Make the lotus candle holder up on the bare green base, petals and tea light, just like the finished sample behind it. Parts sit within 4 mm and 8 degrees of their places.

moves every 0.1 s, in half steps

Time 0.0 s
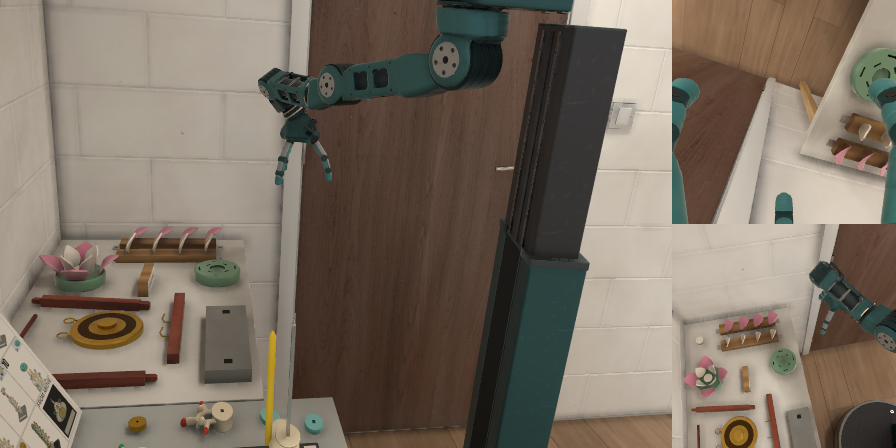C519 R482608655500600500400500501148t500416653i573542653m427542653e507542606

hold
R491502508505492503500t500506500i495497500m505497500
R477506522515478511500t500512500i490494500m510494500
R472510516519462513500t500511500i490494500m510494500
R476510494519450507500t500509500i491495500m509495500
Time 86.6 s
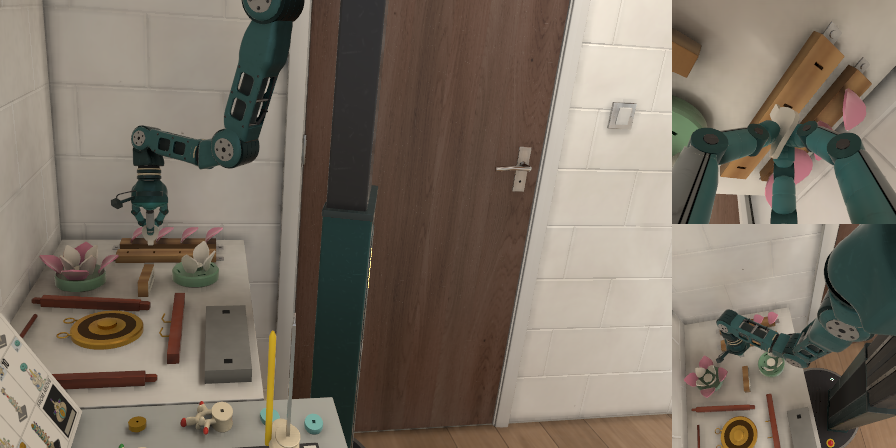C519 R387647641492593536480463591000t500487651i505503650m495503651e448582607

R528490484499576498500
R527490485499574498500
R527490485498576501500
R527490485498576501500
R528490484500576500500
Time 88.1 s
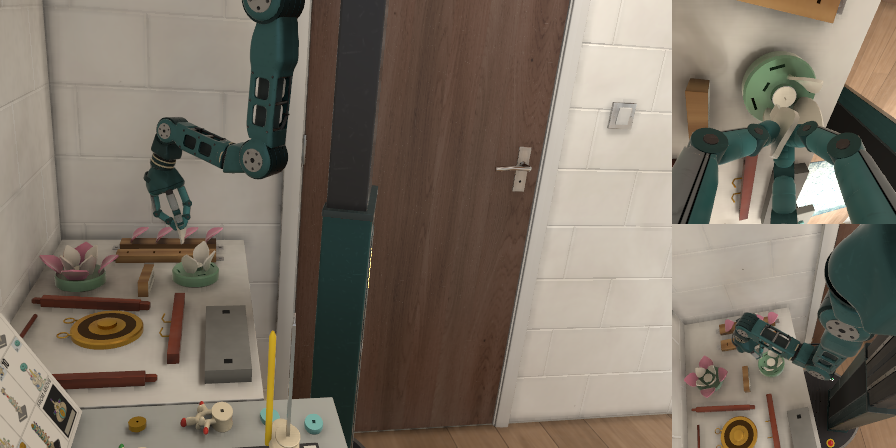C519 R410639629534594494592466483000t500487651i505503650m495503651e465585599

R502498499500510500500
R500500500
hold
hold
R502510499
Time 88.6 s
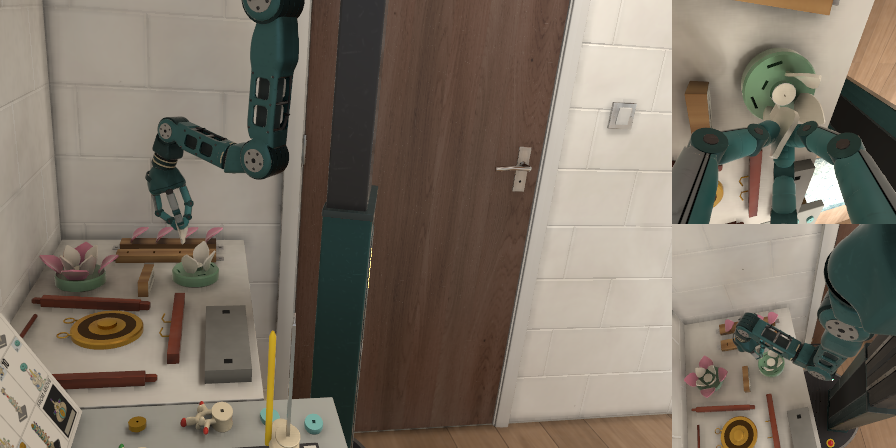C519 R410639628534594493592466479000t500487651i505503650m495503651e465585599

R503522500
R504542499
R504556499499498498500
R504554499
R500542500
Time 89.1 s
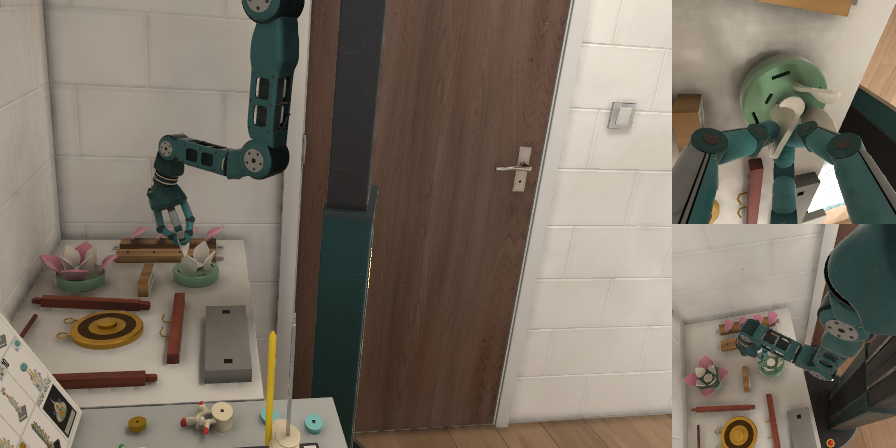C519 R411650628535593493591464480000t500487651i505503650m495503651e466585599

R500528500
R500516500
hold
R500502500
hold
hold
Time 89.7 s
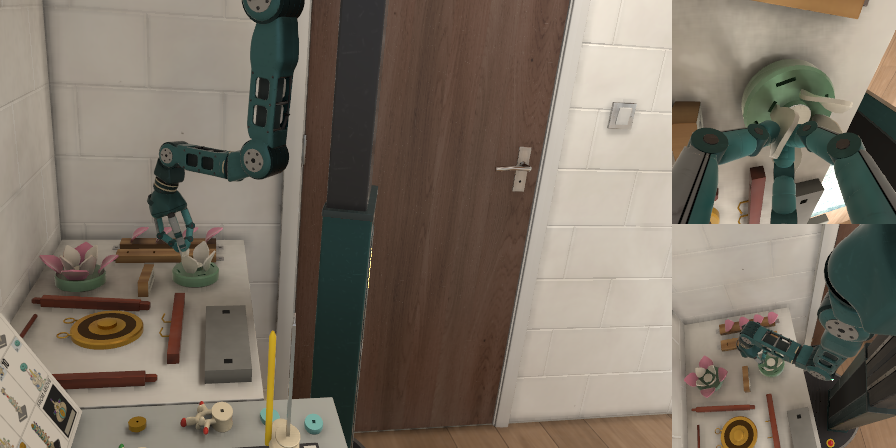C519 R411655628535594493591465480000t500487651i505503650m495503651e465585599

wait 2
R500502500
R500506500
R500510500
R500510500
R500510500
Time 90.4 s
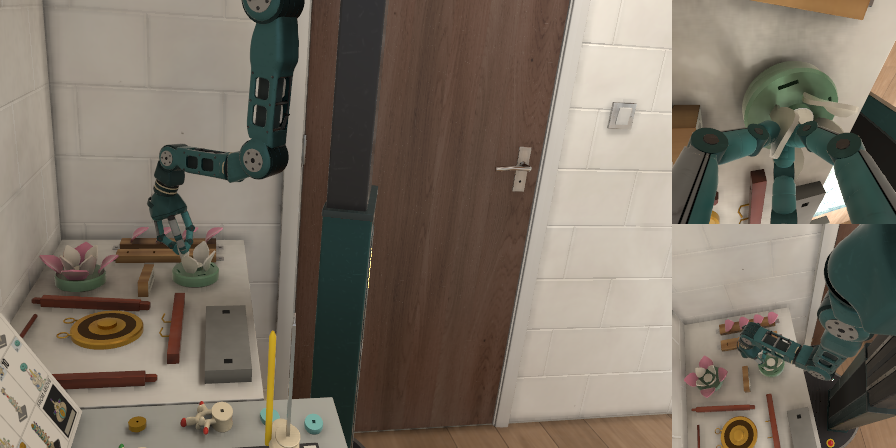C519 R411656628534594493591465480000t500487651i505503650m495503651e465585599

R500510500
R500510500
R500510500
R500510500
hold
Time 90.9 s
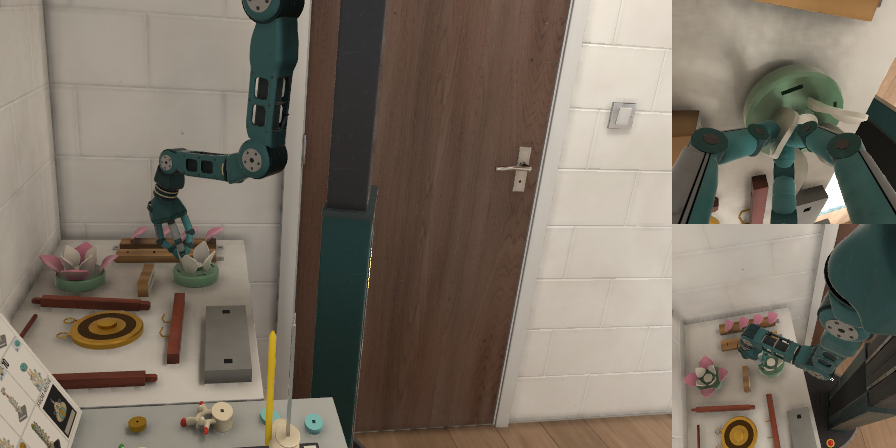C519 R411659628534594493591465480000t500487651i505503650m495503651e465585599

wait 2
Rt500528481i469482469m532482469
Rt500516491i483490486m518490485
Rt500501499i503502499m498501499
Rt500495501i510506502m490506502
Rt500495501
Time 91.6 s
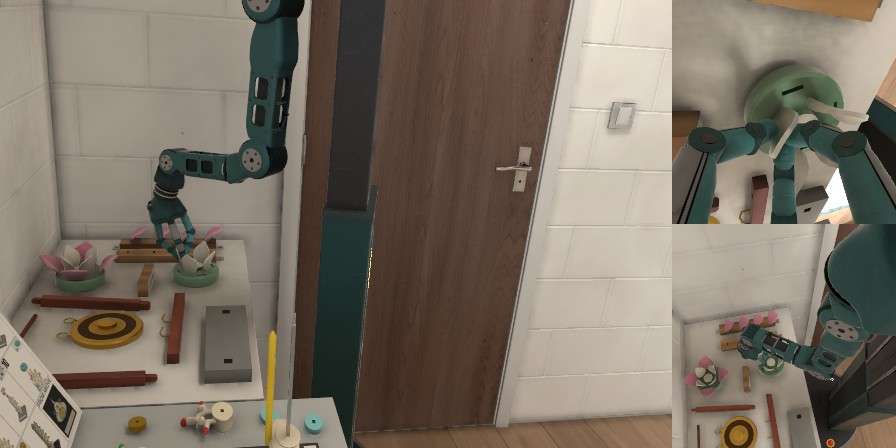C519 R411659628534594493592465480006t500485652i508504650m492505650e464585599

Rt500496501i509505503m491505502
Rt500499501m496502501
Ri502501500
Rt500501500
Rm501500500
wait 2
R497492500
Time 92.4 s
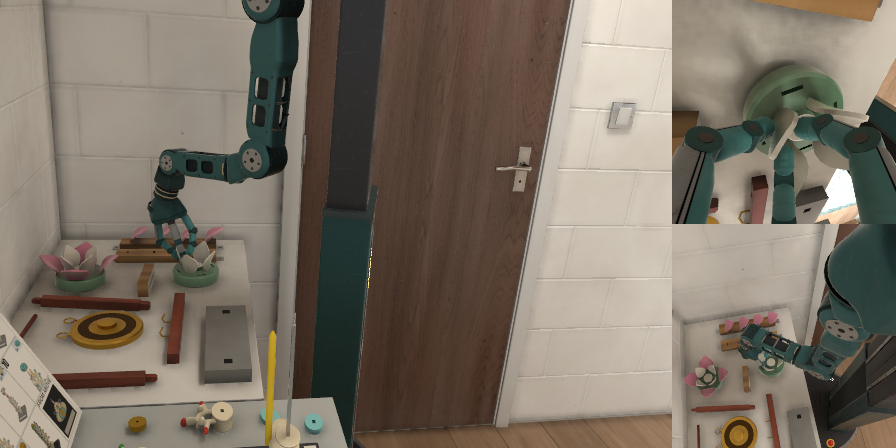C519 R411659628535594493591465480019t500482653i516509652m485509653e465585599

R493482501
R484466503
R479456510500498500500t500497500i502501500m498501500
R491460526499486498500t500496500i503502500m496502500
R508472543499470496500
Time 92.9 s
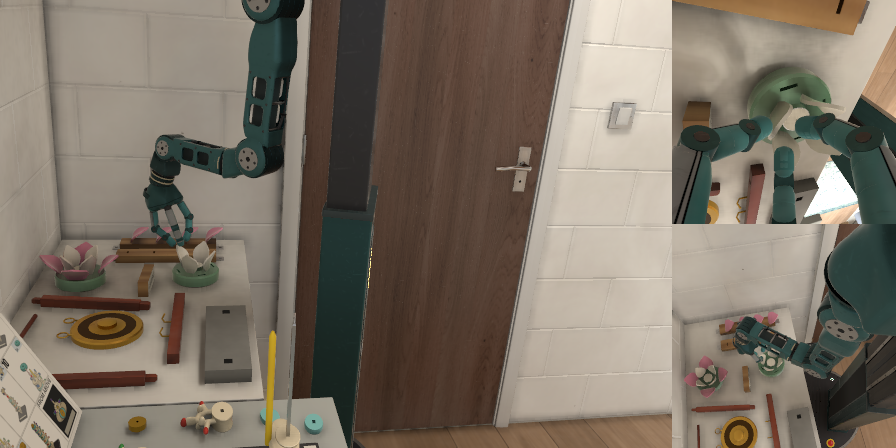C519 R408650632535593495593464487025t500479653i518510652m482510653e462584600

R528488566499454490500
R545502586501440489500
R551508596501432489500
R554508596501430489500
R553506599504428489500
